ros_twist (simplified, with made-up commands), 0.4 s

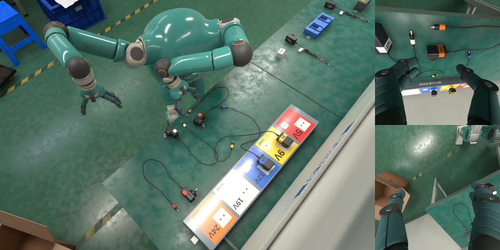R 336 -419 1001, 0 0 -100, 0 100 0, 126, tips 0 -75 146, 12 74 147, -12 74 147. L 376 -47 903, 32 38 -87, -53 83 17, 75, tips 0 47 146, 12 -45 146, -12 -45 146. Base. Camera 995 -216 1841, -49 12 -86, 28 96 -3

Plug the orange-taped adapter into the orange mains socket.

right_twist: {linear: {x: 0.000, y: 0.000, z: 0.000}, angular: {x: 0.00, y: 0.00, z: 0.00}}
right_gripper: {position: 0.126}
right_thumb: {thumb_x: 0.000, thumb_y: 0.000, thumb_z: 0.000}
right_index: {index_x: 0.000, index_y: 0.000, index_z: 0.000}
right_middle: {middle_x: 0.000, middle_y: 0.000, middle_z: 0.000}
left_twist: {linear: {x: -0.001, y: -0.001, z: -0.014}, angular: {x: 0.01, y: 0.00, z: -0.01}}
left_gripper: {position: 0.075}
left_thumb: {thumb_x: 0.000, thumb_y: 0.000, thumb_z: 0.000}
left_index: {index_x: 0.000, index_y: 0.000, index_z: 0.000}
left_middle: {middle_x: 0.000, middle_y: 0.000, middle_z: 0.000}
cmd_vel: {linear: {x: 0.000, y: 0.000}, angular: {z: 0.000}}
